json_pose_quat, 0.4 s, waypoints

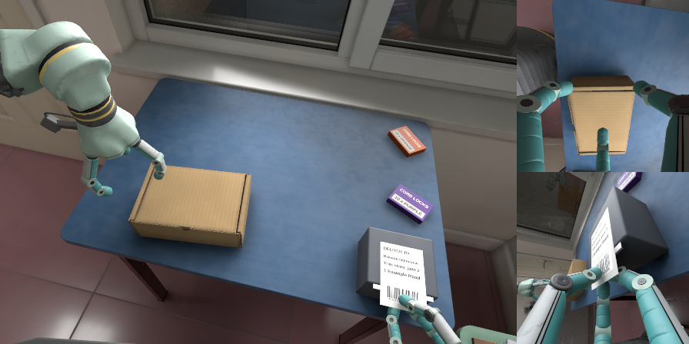R 328 -431 74, 89 35 -30, -34 5 -94, 7, tips 0 -10 147, 9 5 147, -11 7 147. L 525 64 140, 3 -1 -100, 89 45 2, 90, tips 0 53 146, 46 -26 147, -46 -26 147. Base. Camera 193 -183 620, 58 1 -81, 6 -100 2
{"right": {"position": [0.328, -0.431, 0.074], "rotation": [0.517, -0.624, 0.510, -0.288], "gripper": 0.007, "thumb": [0.000, -0.010, 0.147], "index": [0.009, 0.005, 0.147], "middle": [-0.011, 0.007, 0.147]}, "left": {"position": [0.525, 0.064, 0.140], "rotation": [0.014, 0.527, 0.850, 0.005], "gripper": 0.090, "thumb": [0.000, 0.053, 0.146], "index": [0.046, -0.026, 0.147], "middle": [-0.046, -0.026, 0.147]}, "base": [0.000, 0.000, 0.000]}

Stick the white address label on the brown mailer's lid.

{"right": {"gripper": 0.000, "thumb": [0.000, -0.011, 0.146], "index": [0.005, 0.002, 0.147], "middle": [-0.005, 0.003, 0.146]}, "left": {"thumb": [0.000, 0.054, 0.146], "index": [0.046, -0.027, 0.147], "middle": [-0.046, -0.027, 0.147]}}
